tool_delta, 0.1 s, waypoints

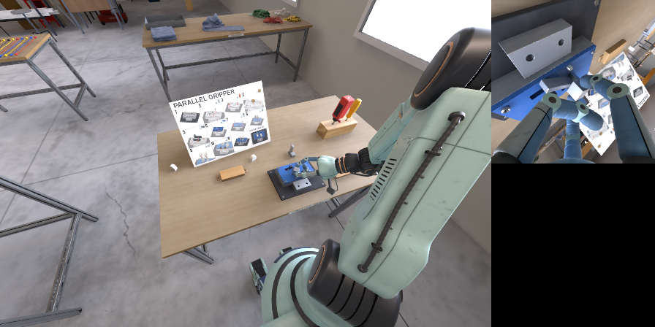R 228 586 378, -72 64 25, -61 -76 21, 29, tips 0 28 102, 17 10 149, -18 10 148. Base. Camera 658, 0 81 58, 100 0 0

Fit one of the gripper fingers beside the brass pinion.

R500500500500501502482t500500500i491495497m509496499 B500500500
